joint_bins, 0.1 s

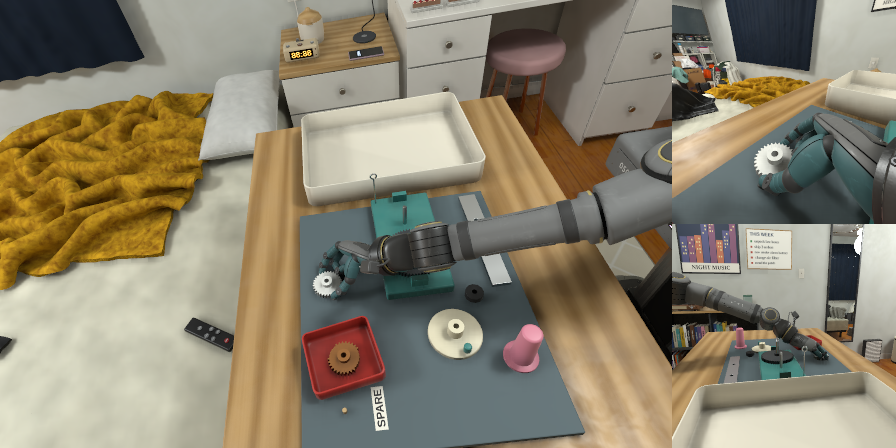R joints -43 93 -67 56 41 19 103, 736 76 23, 66 25 -71, 36 -93 0, 30, tips 14 8 105, 13 65 105, 5 37 61. Torso joints 545. Base. Camera 669 484 634, 6 -66 -75, -99 7 -14

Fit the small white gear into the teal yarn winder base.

127 117 136 138 127 122 114 45 128 130 128 128 127 128 128 128 127 128 128 128 128
